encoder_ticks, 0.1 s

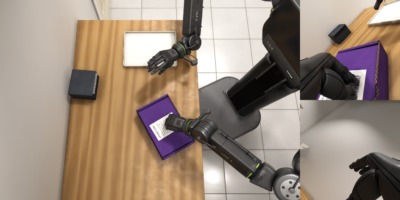R joints 32 65 -81 118 -75 -58 128, 490 -204 169, 86 21 -47, 46 11 88, 81, tips 13 -11 103, 18 86 105, 4 90 105, -11 89 102, -23 86 87. L joints 64 32 -91 98 49 -38 32, 505 -6 83, 0 -12 -99, -68 73 -9, 0, tips 11 -37 100, 20 -41 105, 2 -40 104, -10 -42 102, -23 -44 92. Torso joints 841. Base. Camera 666 109 1056, -11 -24 -96, -90 43 0
2413,2787,1125,3392,1200,1386,3499,81,13,-11,103,18,86,105,4,90,105,-11,89,102,-23,86,87,2774,2414,1013,3161,2601,1612,2413,0,11,-37,100,20,-41,105,2,-40,104,-10,-42,102,-23,-44,92,841,0,0,2048

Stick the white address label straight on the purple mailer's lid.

2414,2792,1127,3390,1199,1388,3505,81,13,-11,103,18,89,104,4,90,105,-11,89,102,-23,89,86,2771,2423,1005,3186,2580,1606,2441,1,10,-35,101,20,-43,106,2,-41,106,-10,-42,102,-23,-44,92,841,0,0,2048
